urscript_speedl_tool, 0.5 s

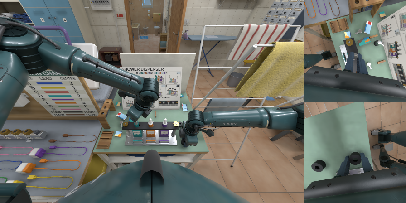R 180 550 254, 0 100 1, -1 1 -100, 32. L -83 387 299, -36 91 20, 49 0 87, 11. Base. Head 0 44. Camera 565, 0 69 72, 100 0 0

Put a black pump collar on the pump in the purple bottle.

speedl(in_tool([0.000, 0.001, 0.001, 0.00, 0.00, 0.00]), a=5) # right
rq_move(201) # right
speedl(in_tool([-0.020, -0.002, 0.042, 0.00, 0.00, 0.00]), a=5) # left
rq_move(237) # left
set_base([0.000, 0.000, 0.000])
set_head([0.00, 0.00])
